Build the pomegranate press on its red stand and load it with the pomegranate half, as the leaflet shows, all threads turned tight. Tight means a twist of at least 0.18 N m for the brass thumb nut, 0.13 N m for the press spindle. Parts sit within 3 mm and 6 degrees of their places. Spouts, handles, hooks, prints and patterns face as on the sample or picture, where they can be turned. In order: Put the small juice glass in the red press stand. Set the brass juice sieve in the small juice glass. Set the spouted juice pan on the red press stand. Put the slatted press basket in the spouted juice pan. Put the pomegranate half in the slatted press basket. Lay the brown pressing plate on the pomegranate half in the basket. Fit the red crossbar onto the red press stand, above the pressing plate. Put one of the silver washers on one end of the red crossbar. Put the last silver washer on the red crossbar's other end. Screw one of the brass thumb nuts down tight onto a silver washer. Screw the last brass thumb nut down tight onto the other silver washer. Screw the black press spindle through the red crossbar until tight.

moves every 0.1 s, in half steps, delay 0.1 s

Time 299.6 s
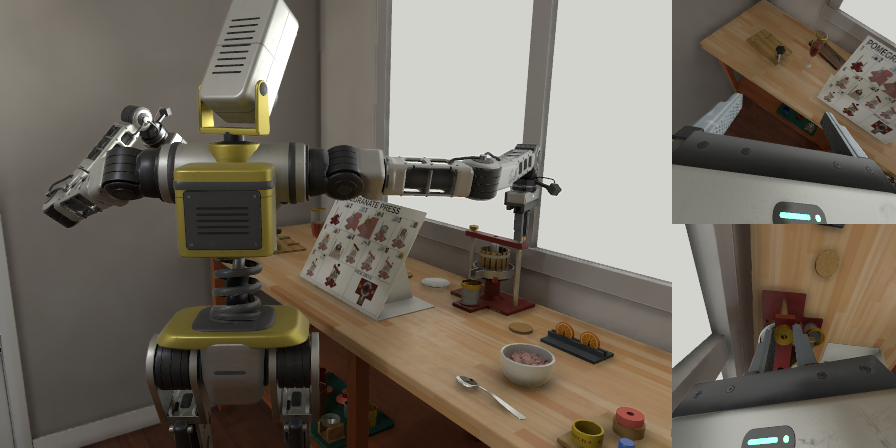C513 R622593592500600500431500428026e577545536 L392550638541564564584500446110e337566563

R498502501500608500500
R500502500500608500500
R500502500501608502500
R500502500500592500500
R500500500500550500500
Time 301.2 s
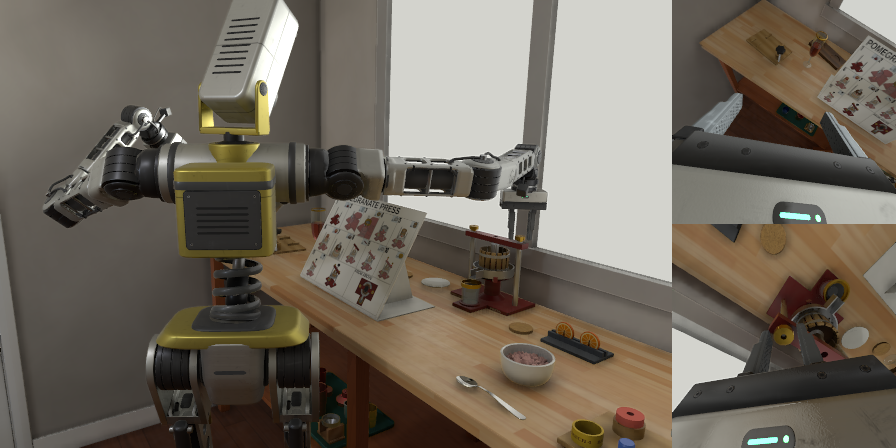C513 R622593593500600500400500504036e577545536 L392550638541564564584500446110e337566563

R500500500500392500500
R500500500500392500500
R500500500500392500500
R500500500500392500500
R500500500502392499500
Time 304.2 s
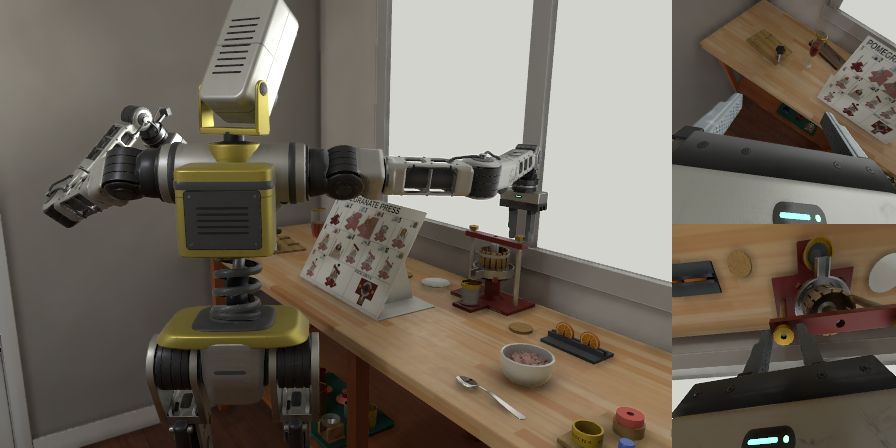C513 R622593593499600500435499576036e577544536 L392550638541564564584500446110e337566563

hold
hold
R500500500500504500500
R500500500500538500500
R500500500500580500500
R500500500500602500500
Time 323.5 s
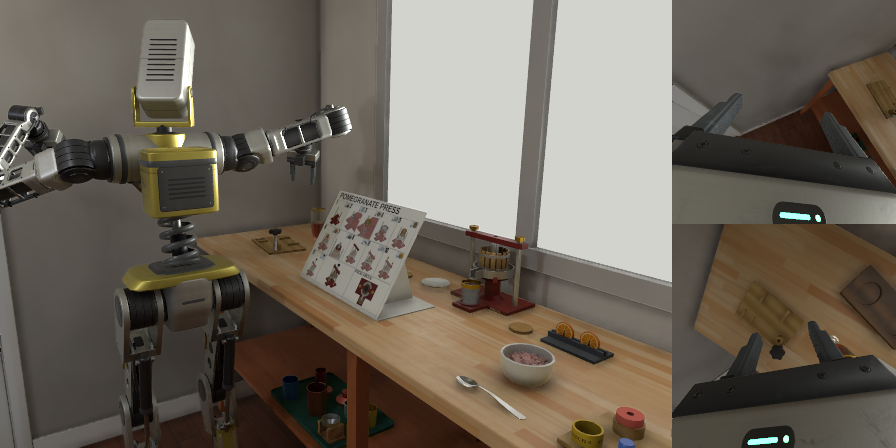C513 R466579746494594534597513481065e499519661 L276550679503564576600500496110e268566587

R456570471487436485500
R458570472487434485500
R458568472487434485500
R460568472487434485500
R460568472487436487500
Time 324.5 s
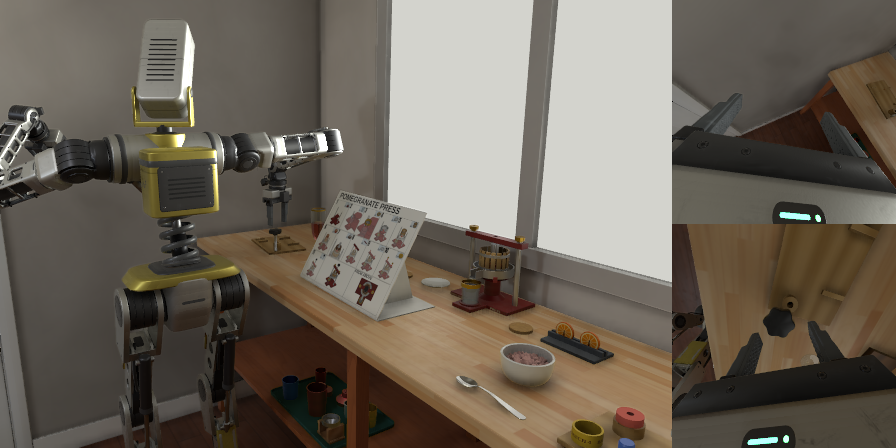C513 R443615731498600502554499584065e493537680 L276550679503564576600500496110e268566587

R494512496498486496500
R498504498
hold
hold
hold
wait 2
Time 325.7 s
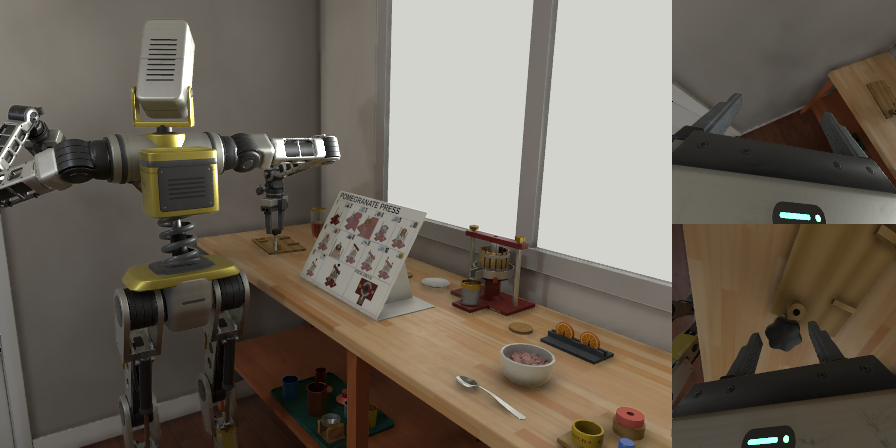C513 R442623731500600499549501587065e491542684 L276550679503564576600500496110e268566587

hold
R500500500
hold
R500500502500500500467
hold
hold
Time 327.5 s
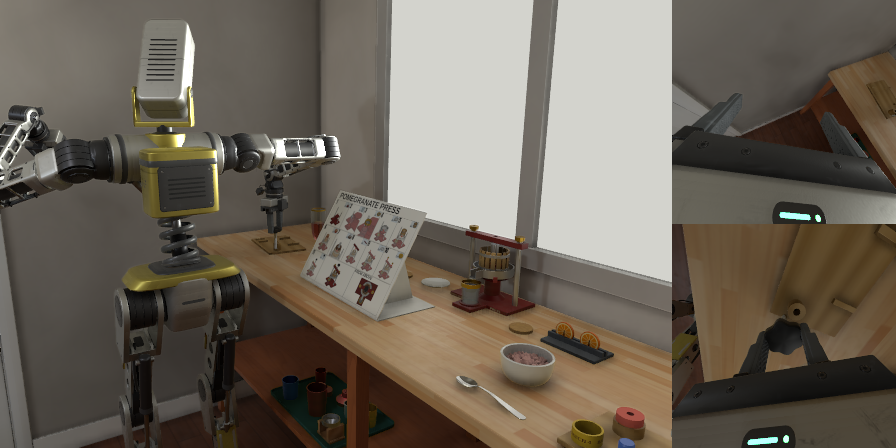C513 R442621731500600500549500587043e491542684 L276550679503564576600500496110e268566587

R503436516498490498500
R510436545494472492500
R516438571493456488500
R522438581495450486500
R526436580497448486500e456530544
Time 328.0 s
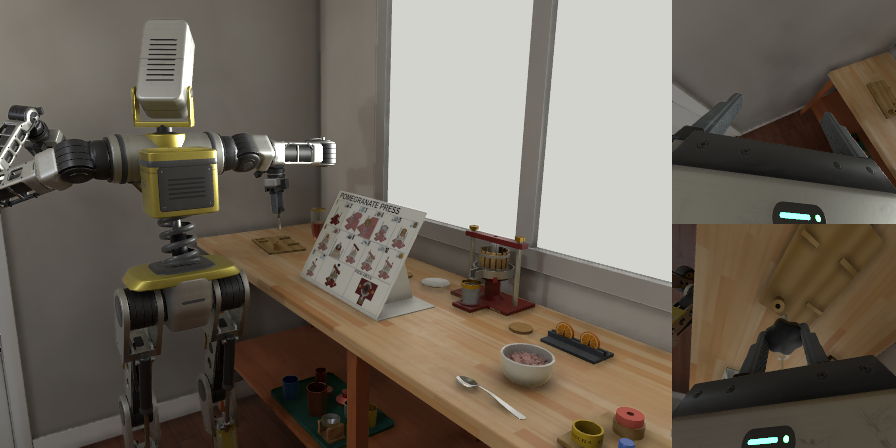C513 R445603742507600496526502597043e488545687 L276550679503564576600500496110e268566587

R536434570501444484500e462508538
R549430563505442482500
R561428547507442482500
R568426532507440484500
R571424514507442488500
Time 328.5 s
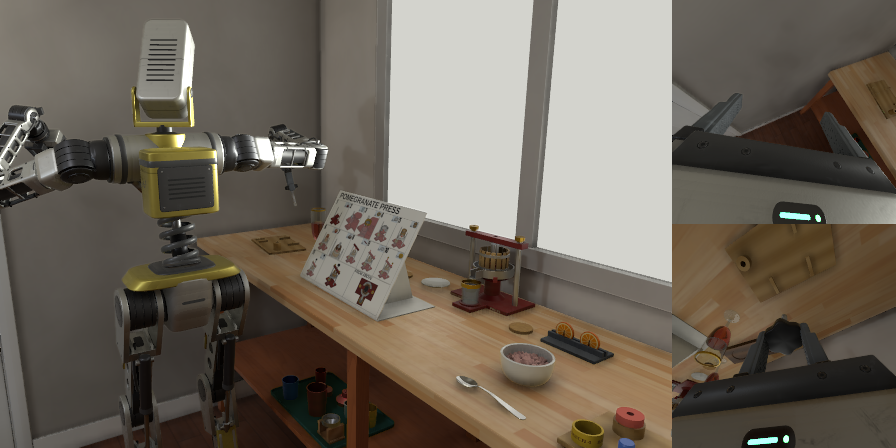C513 R458584759521598506473500596043e480547695 L276550679503564576600500496110e268566587

R572424500509446490500
R571428484508448492500
R570432470508450494500
R564440465506452496500
R554450465504456498500
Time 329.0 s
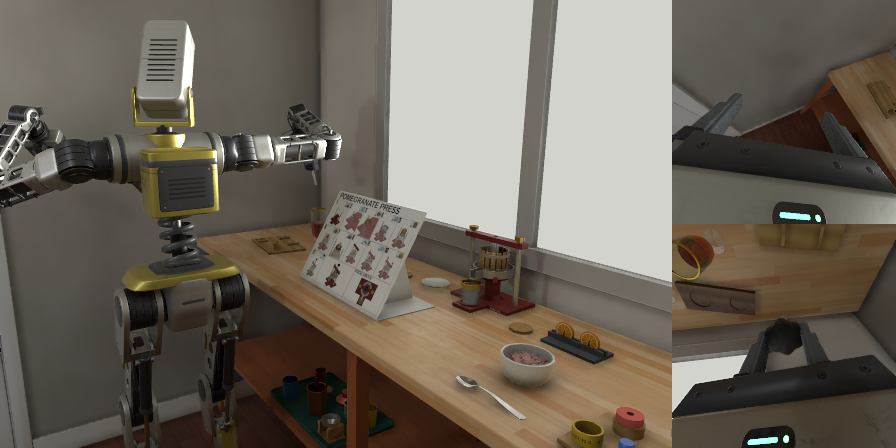C513 R477565756521595525430497571043e492538682 L276550679503564576600500496110e268566587

R539464474504466498500
R525476481502478498500
R513490491500490500500
hold
R500500500500500500500
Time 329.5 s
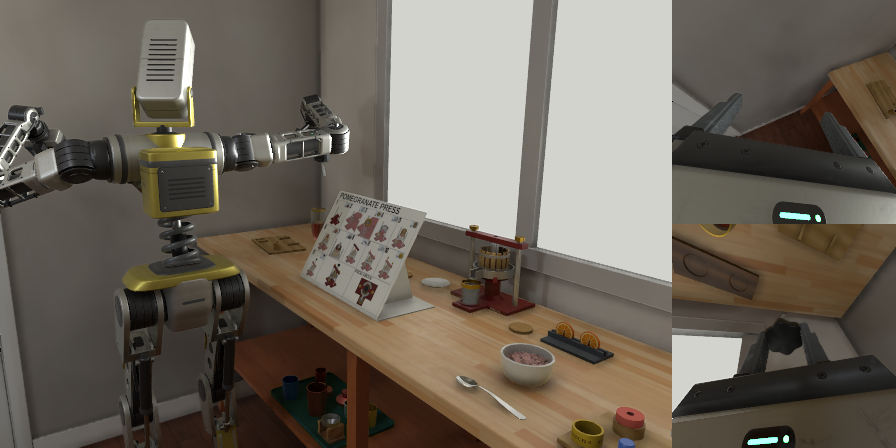C513 R485558750515594531415496553043e498532669 L276550679503564576600500496110e268566587

hold
B499500500
B494500500
B486500500
B475500500
B465500500
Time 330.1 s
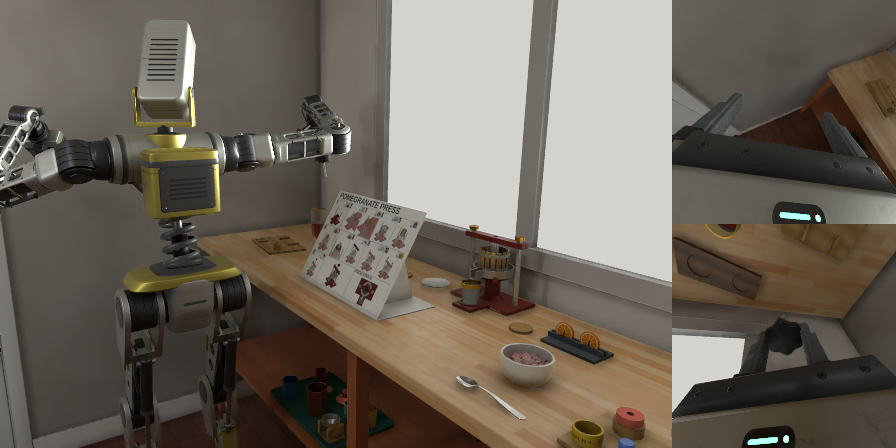C513 R487558747515594531415496553043e500532667 L278550676503565576600500496110e269566585

B457500500
B450500501
B443500501
B438500500
B435500500
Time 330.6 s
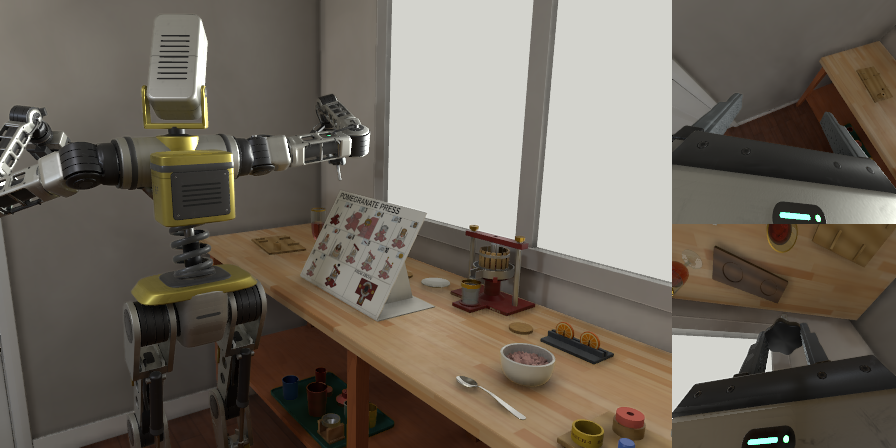C513 R502558724515594531415496553043e513532646 L293550653503564576600500496110e283566564

B434500500
B434500501
B436500501
B439500500
B444500500
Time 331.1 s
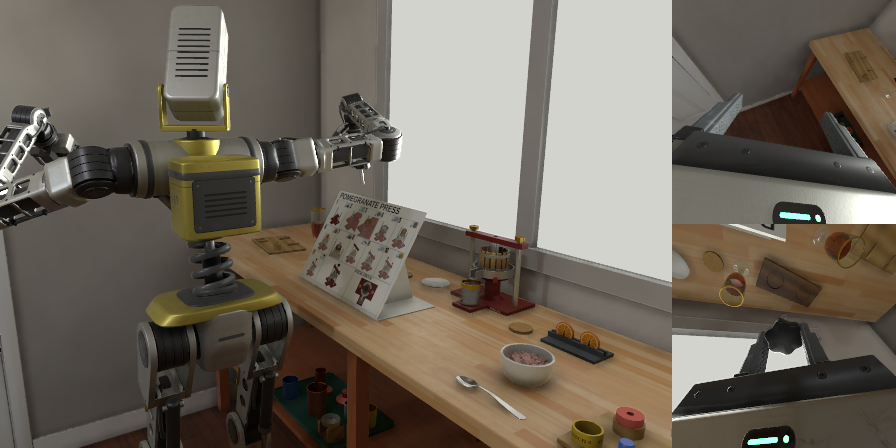C513 R522558694515594531415496553043e533532616 L313550622502564577600500497110e303566533

B450500500
B457500500
B466500500
B475500501
B485500500
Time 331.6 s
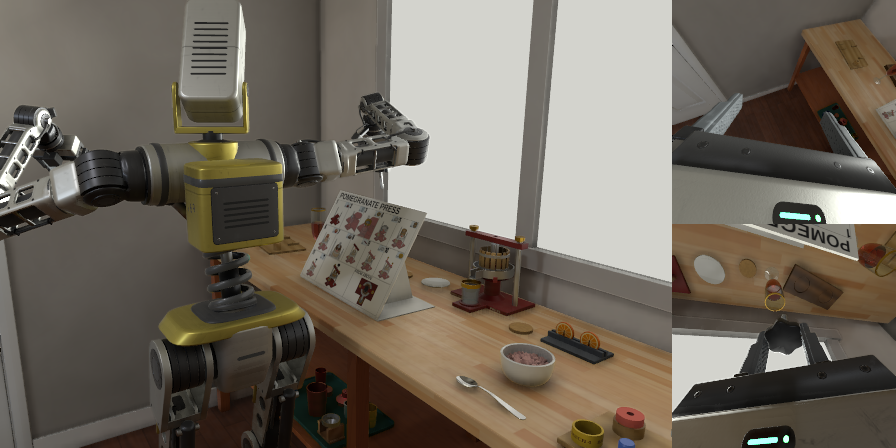C513 R535558673515594531415496553043e547532594 L326550602502564577600501497110e317566511

B495500499
B500500491
B501500478
B500500464
R506498498 L504498500 B499500452
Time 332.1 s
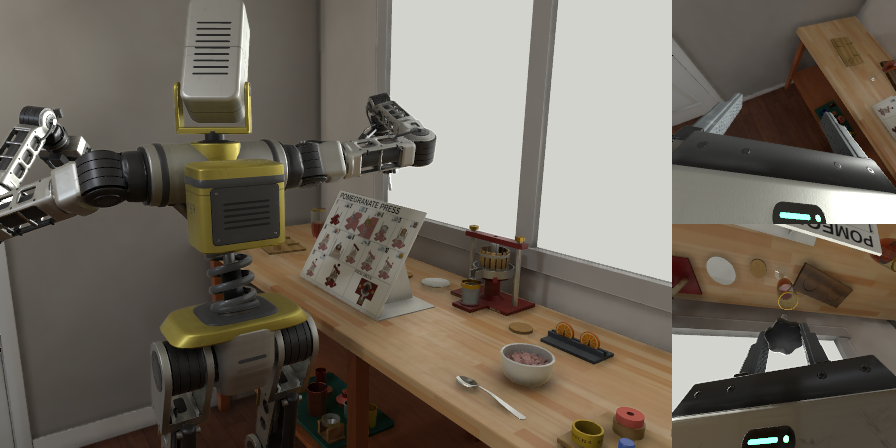C513 R542558668516594530417496556043e552532588 L331550606506564576600500492110e319566512

R504500498 B499500441
R502500498 L502500502 B500500434
B500500430
B500500428
B500500430
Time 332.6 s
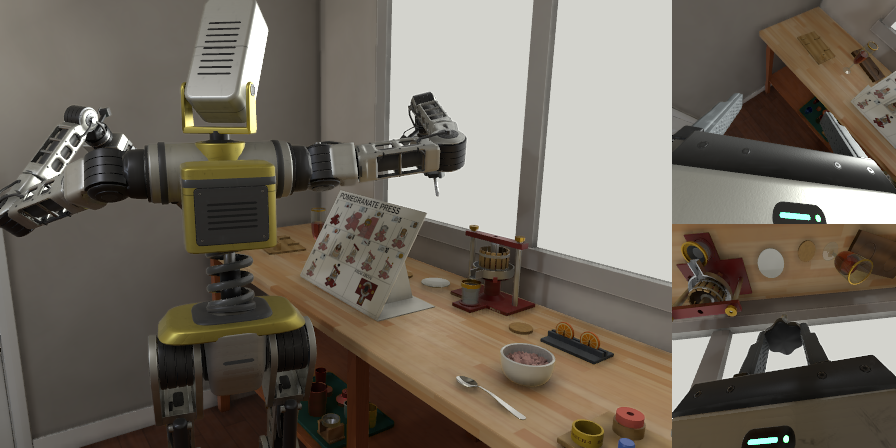C513 R576558639523594526433496574043e564532561 L355550630524564573595500468110e321566540

B500500436
B500500444
B500500454
B500500467
R498500501 L497500499 B500500481
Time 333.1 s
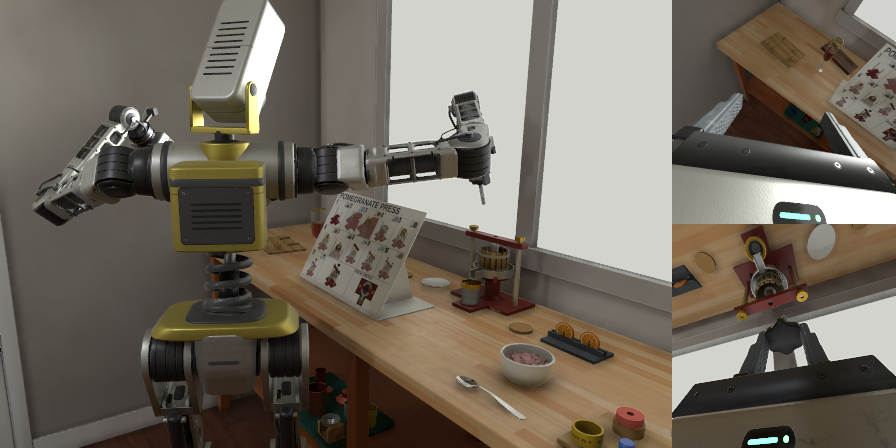C513 R598558607528594520451496587043e570532531 L381550646539565566586501449110e329566568

R497498504
R497498504 L497500499
L497500499
hold
hold
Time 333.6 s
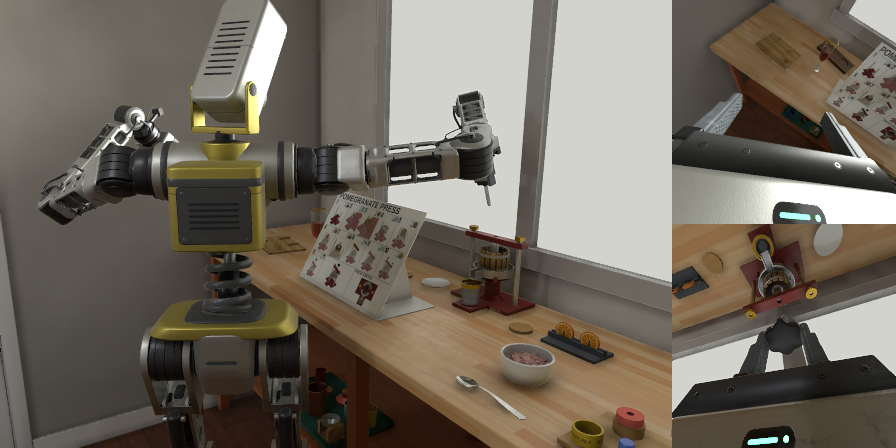C513 R600558604528594519453496588043e571532528 L383550647540564565585500447110e330566571

R500500500
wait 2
R511514504496502506500
R522528509493506513500
R537546515488510520500
R546556520484514526500
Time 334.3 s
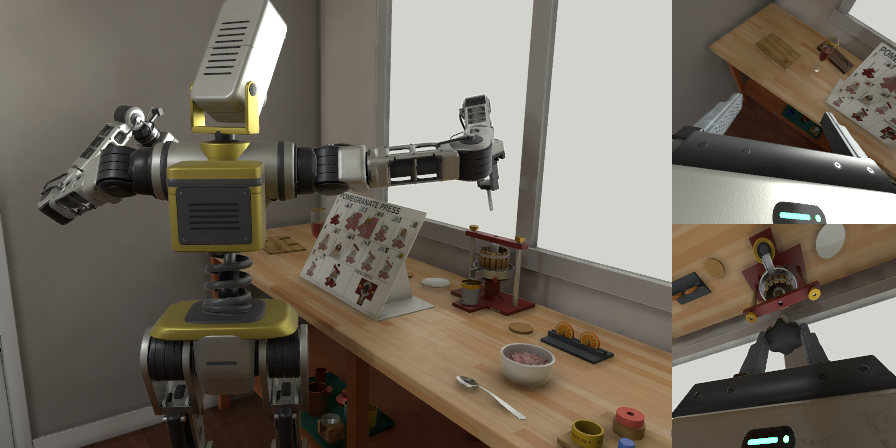C513 R603562605522596515456496590043e571533531 L383550647540564565585500447110e330566571

R547560519484514526500
R542554517485512523500
R529540512488508517500
R516526510492506511500
R510510502
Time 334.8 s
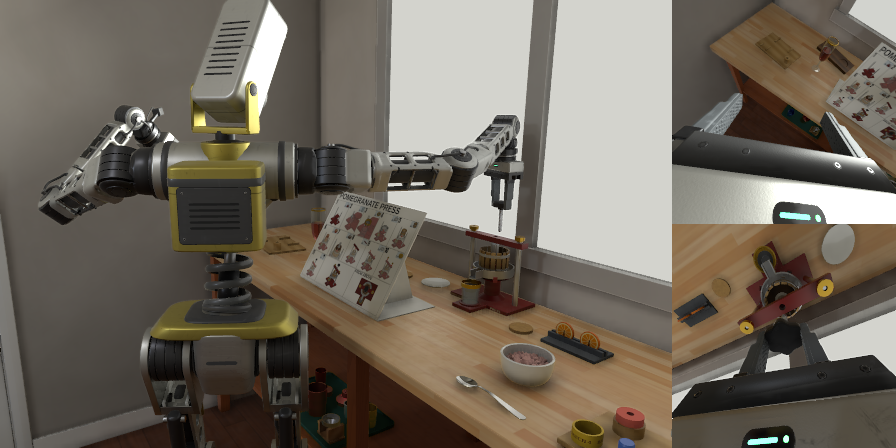C513 R614576610501600501466500594043e569543555 L383550647540564565585500447110e330566571

hold
hold
hold
R499500503501500502500
hold
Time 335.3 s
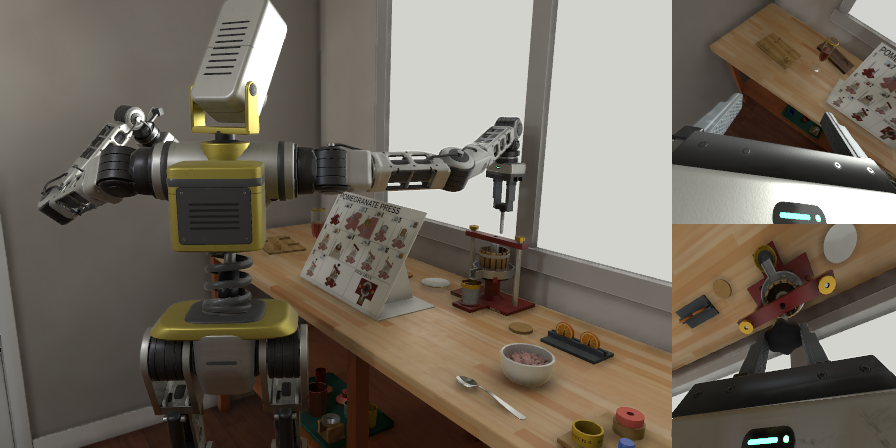C513 R614577610500600500467500594043e568543559 L383550647540564565585500447110e330566571

hold
hold
R492500497
R483500493
R480500492
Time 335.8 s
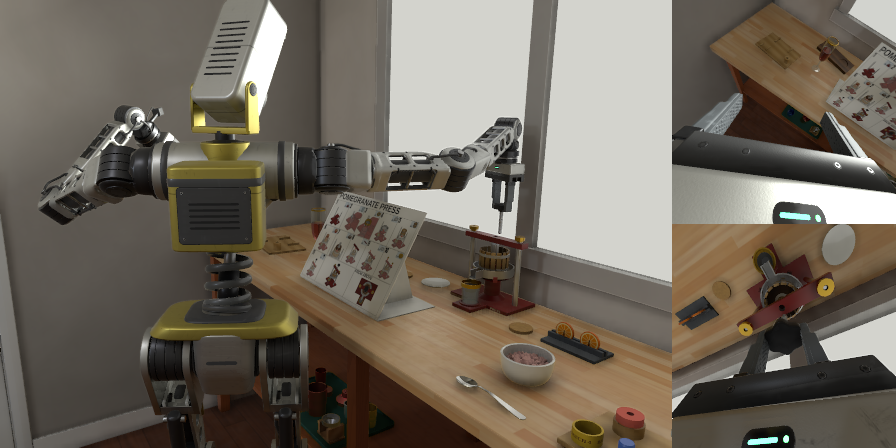C513 R613577610500600500467500594043e568543558 L383550647540564565585500447110e330566571

R482500496500500500500
R490500498
R496502500
R500504500
R500508500
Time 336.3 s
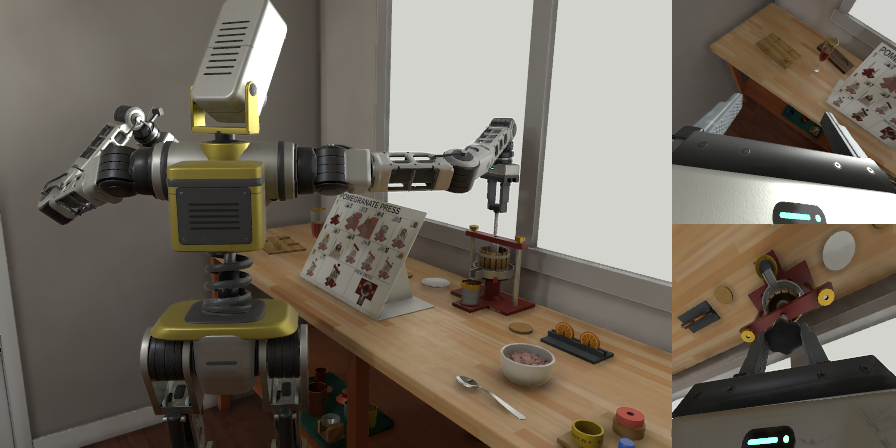C513 R610577609500600500467500594043e570543553 L383550647540564565585500447110e330566571

R499512498
R499510498
R500506500
hold
hold
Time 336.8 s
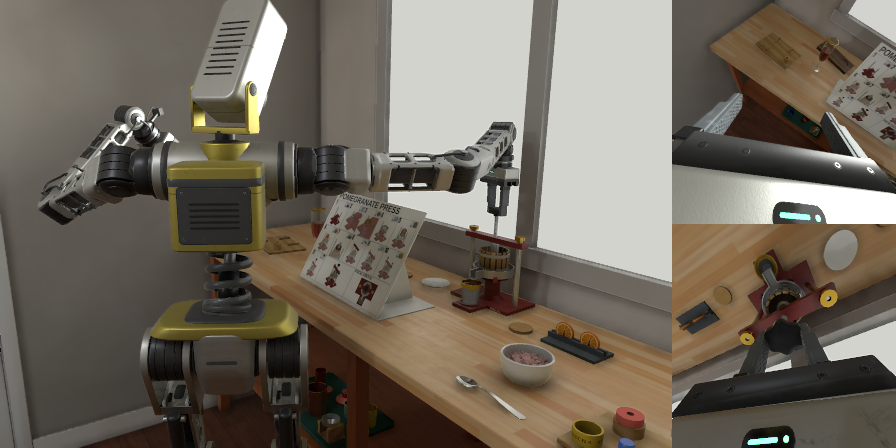C513 R610580609500600500467500594043e570543552 L383550647540564565585500447110e330566571

hold
R500500500
R500502500
hold
hold
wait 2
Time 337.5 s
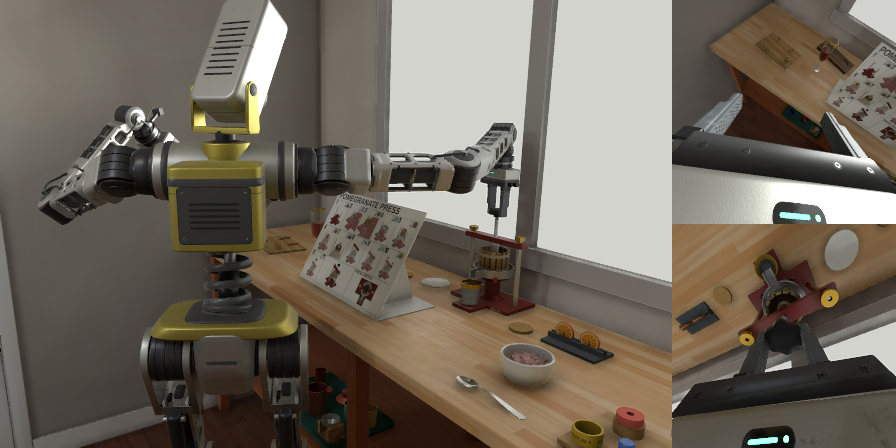C513 R610580609500600500467500594043e570543552 L383550647540564565585500447110e330566571

R498500501
hold
R498502501
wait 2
R498502501502546499500
R498502501502590499500
R498502501500606500500
R498502501500608500500
R498502501500610500500
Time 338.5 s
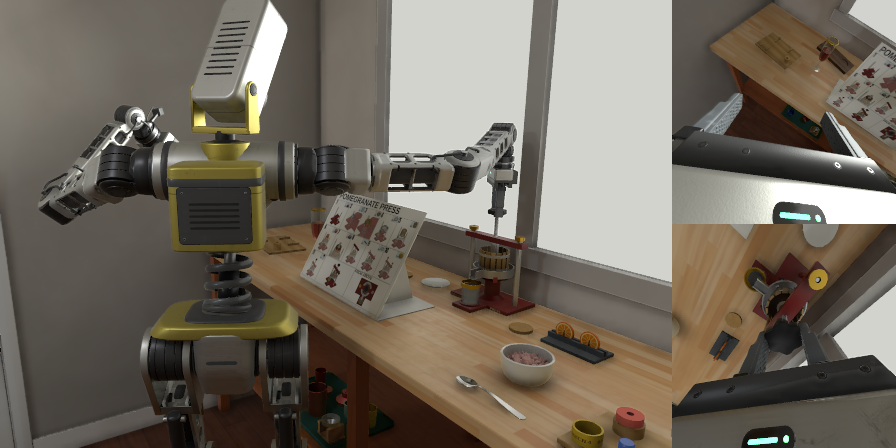C513 R610580609500600500520500598043e570543552 L383550647540564565585500447110e330566571

R498502501500610500500
R498502501500608500500
R498502501500608500500
R498502501500610500500
R497502499500610500500
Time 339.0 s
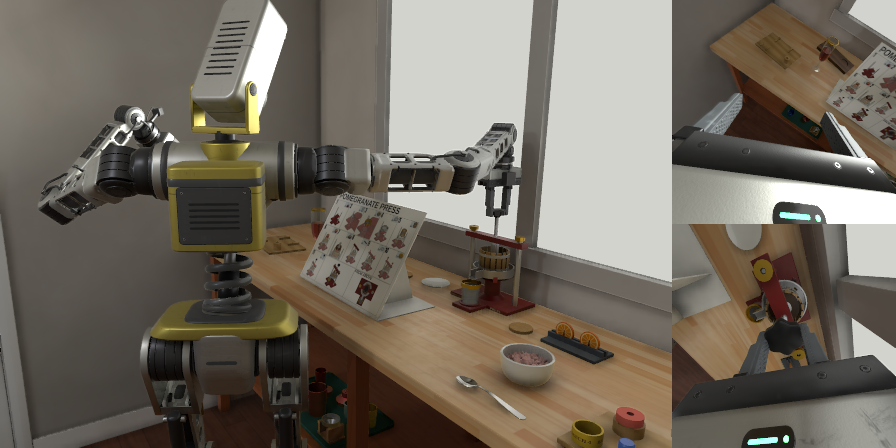C513 R610581609500600500594500534043e570544552 L383550647540564565585500447110e330566571

R497502499500608500500
R497502499500608500500
R497502499500610500500
R497502499500610500500
R497502499500608500500
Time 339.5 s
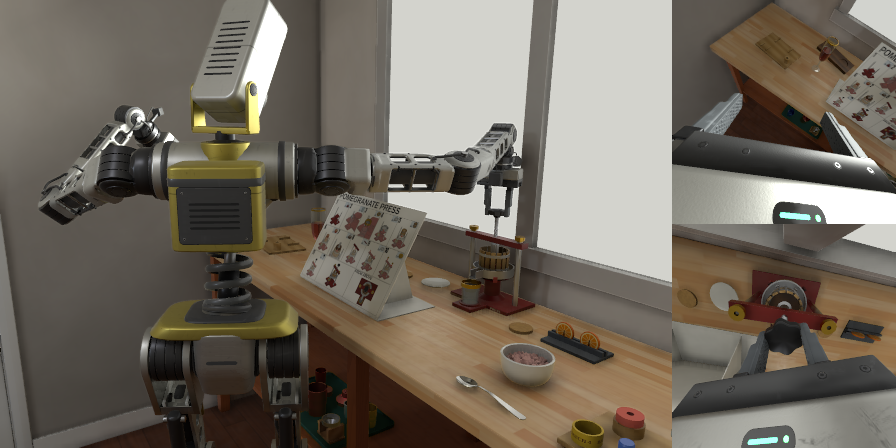C513 R611581609500600500577500437043e570544552 L383550647540564565585500447110e330566571

R496502500500608500500
R496502500500608500500
R496502500500608500500
R496502502500610500500
R496502502500610500500
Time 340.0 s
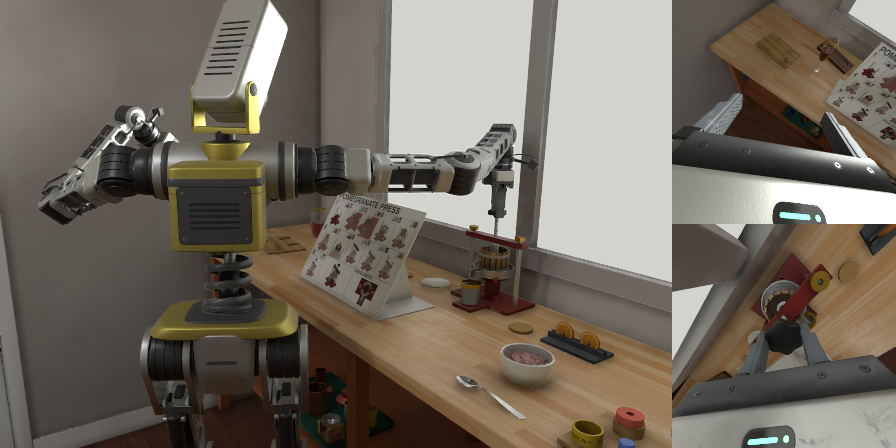C513 R611581609501600500486500401043e570544552 L383550647540564565585501447110e330566571

R496502502501608502500
R496502502501608502500
R496502502501608502500
R496500502501608502500
R496500502500610500500
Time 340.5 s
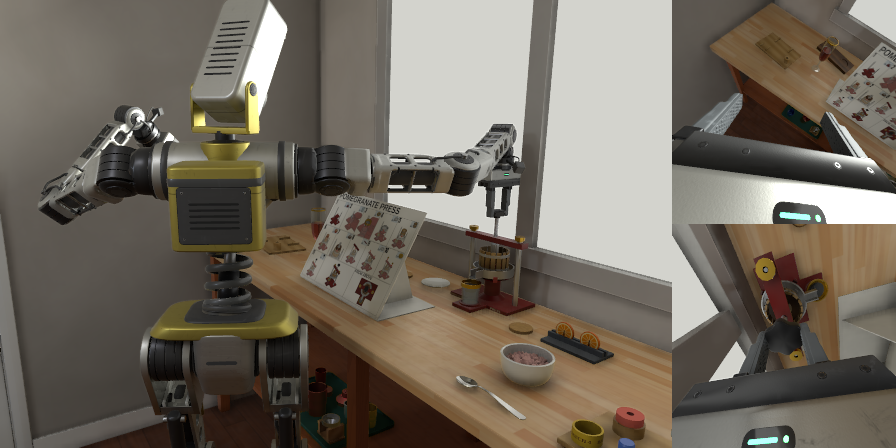C513 R611581609500600500408500460043e570545552 L383550647540564565585500447110e330566571

R496500502500602500500
R496500502502564499500
hold
hold
hold
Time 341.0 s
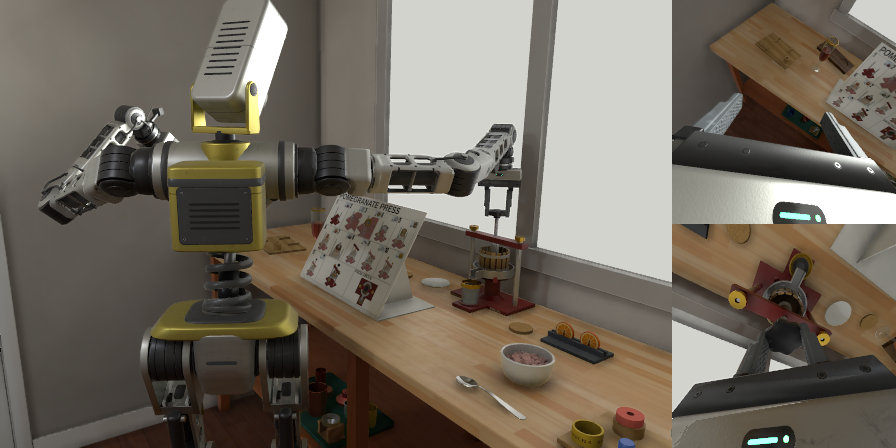C513 R610581609500600499404500528043e570545552 L383550647540564565585501447110e330566571

R500498500500500500500
hold
hold
hold
R497498499500500500515
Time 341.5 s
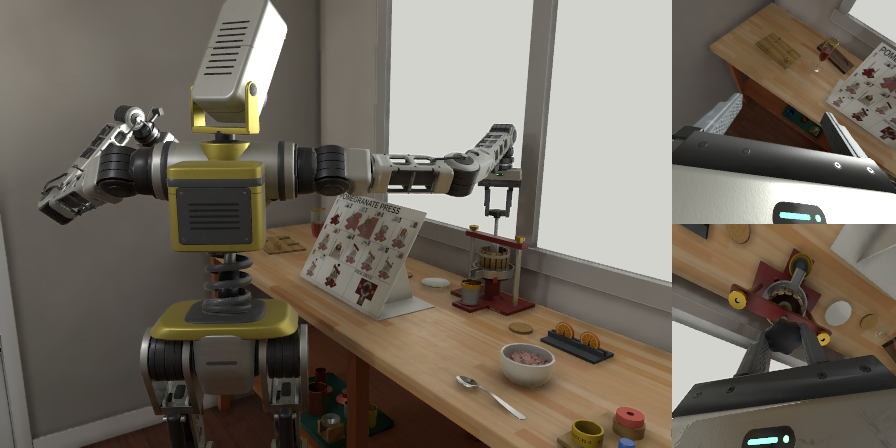C513 R610581609500600499404500528043e570545552 L383550647540564565585500447110e330566571

hold
R500500500
hold
R500502500500484500500
R498502501500442500500
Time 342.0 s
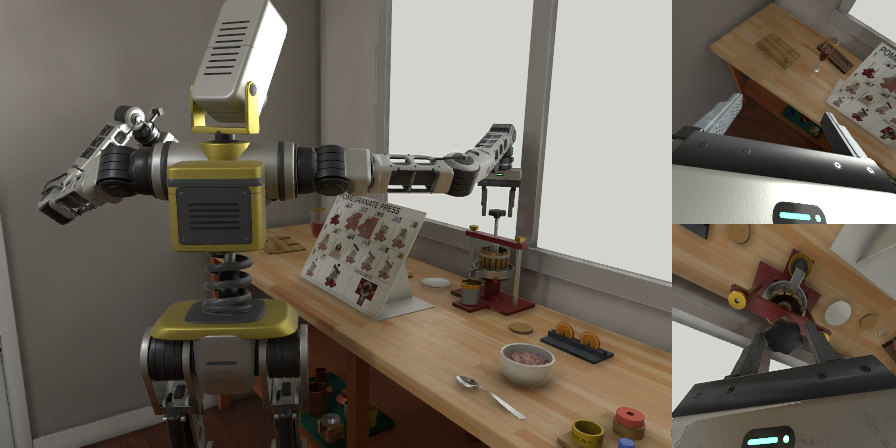C513 R610581609500600499404500527058e570545552 L383550647540564565585500447110e330566571

R499502503500408500500
R501500502500396500500
R500500500500394500500
R500500500500394500500
R500500500500394500500
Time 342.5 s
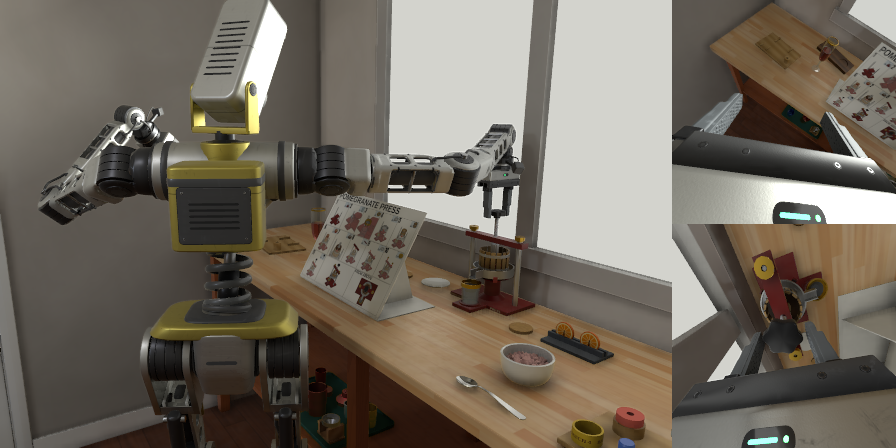C513 R610581609500600500418500443058e570545552 L383550647540564565585500447110e330566571

R500500500500394500500
R500500500500394500500
R500500500500394500500
R500500500500396500500
R500500500500396500500
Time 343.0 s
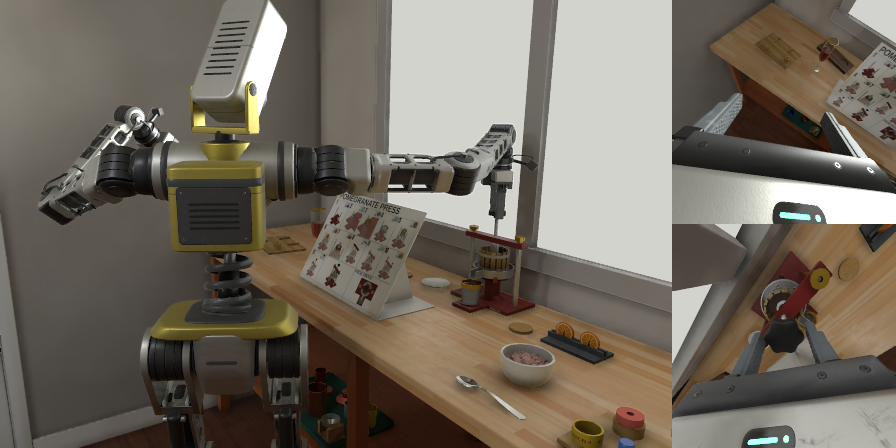C513 R610581609500600500505500400058e570544552 L383550647540564565585500447110e330566571

R500500500500394500500
R500500500500394500500
R500500500500394500500
R500500500500394500500
R500500500500394500500
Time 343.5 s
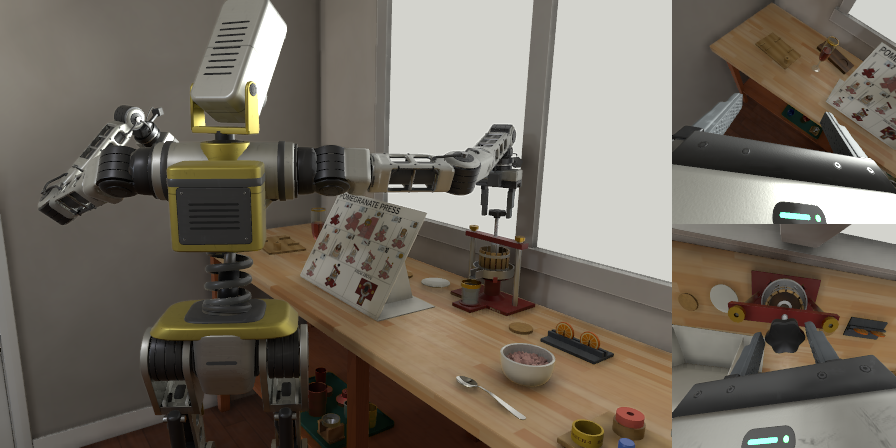C513 R610581609500600500587500450058e570544552 L383550647540564565585500447110e330566571

R500500500500394500500
R501500502500394500500
R501500502500394500500
R500500500500394500500
R500500500500394500500
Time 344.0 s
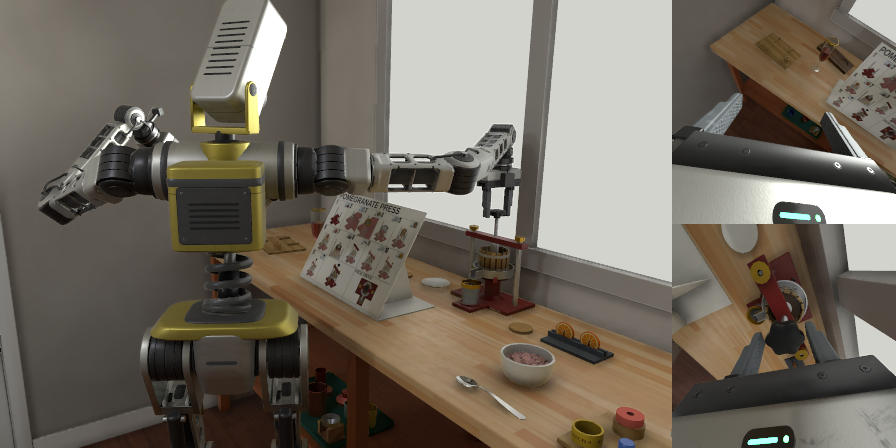C513 R610581609500600500588500547058e570544552 L383550647540564565585500447110e330566571

R500500500500394500500
R500500500500394500500
R500500500500396500500
R500500500500396500500
R500500500500410500500
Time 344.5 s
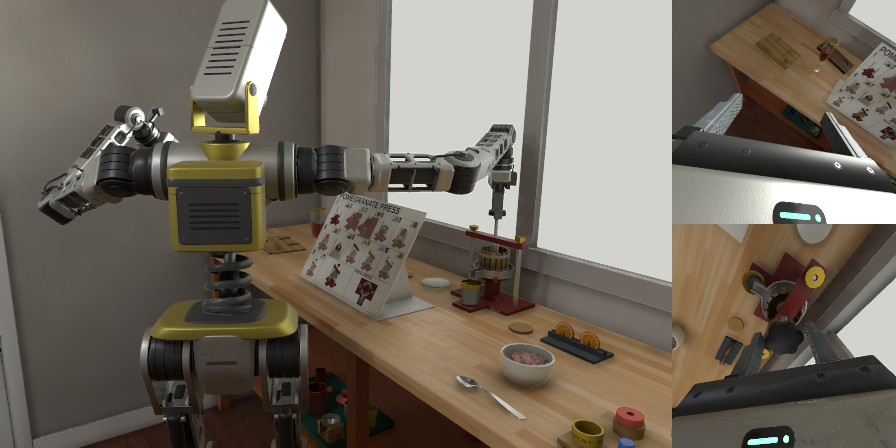C513 R610581609500600500508500600058e570544552 L383550647540564565585500447110e330566571

R500500500500452500500
R500500500500486500500
hold
hold
R500500500500502500474
hold
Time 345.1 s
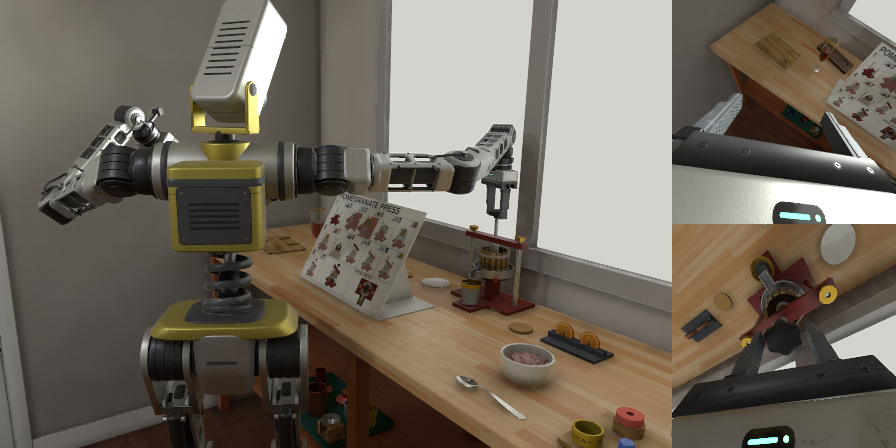C513 R610581609500600500476500597058e570544552 L383550647540564565585500447110e330566571

hold
hold
R498500501500516500500
R498500501500556500500
R500500500500592500500
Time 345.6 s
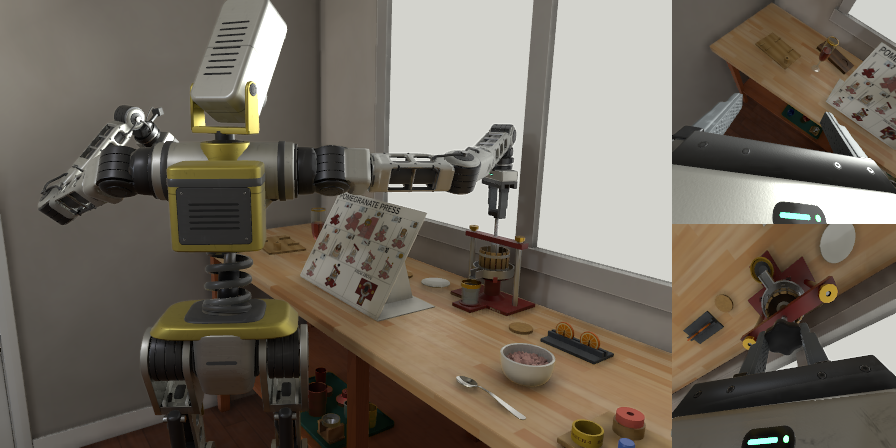C513 R610581609500600500482500598043e570544551 L383550647540564565585500447110e330566571

R500500500500604500500
R500500500500606500500
R498500501500606500500
R498500501500606500500
R498500501500606500500
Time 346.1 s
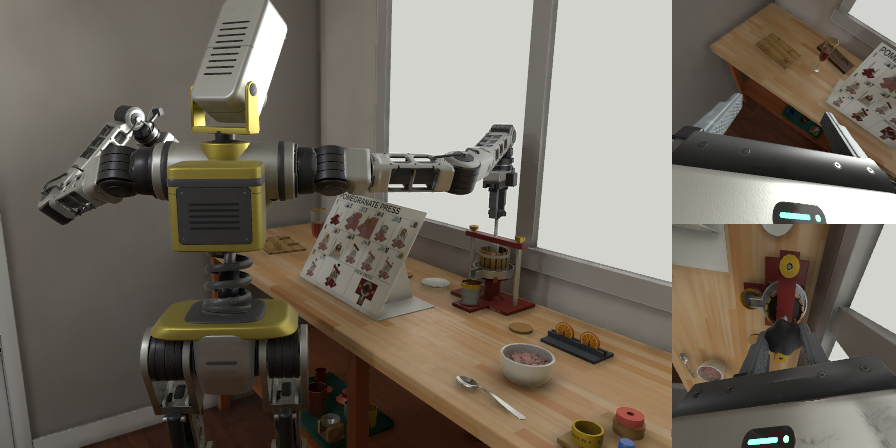C513 R610581609500600500569500572043e570544552 L383550647540564565585500447110e330566571

R499500498500606500500
R497500499500604500500
R497500499500604500500
R497500499500606500500
R497500499500606500500
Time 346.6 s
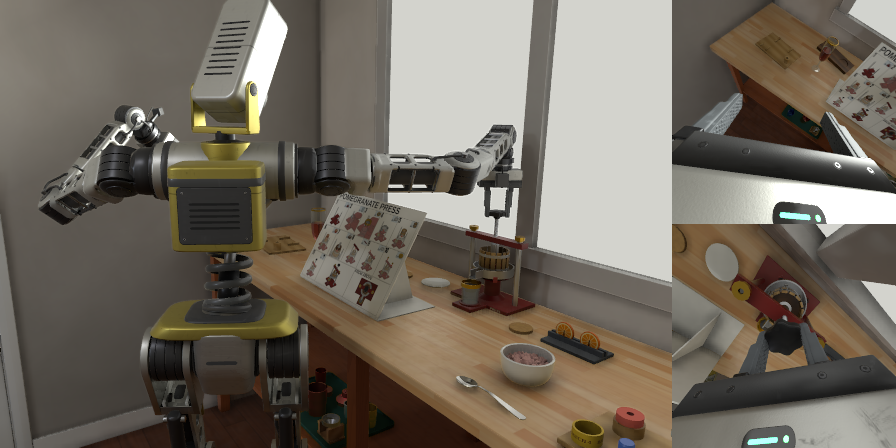C513 R611582609500600500598500481043e570544552 L383550647540564565585501447110e330566571

R497500499500606500500
R497500499500606500500
R496500500500606500500
R496500500500606500500
R496500500500606500500
